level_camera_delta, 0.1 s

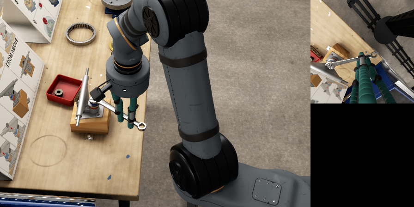R -25 955 726, 0 100 0, 99 0 -11, 22. Camera 1076, 4 77 63, 100 -5 0

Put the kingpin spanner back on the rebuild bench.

R493500494500507501479
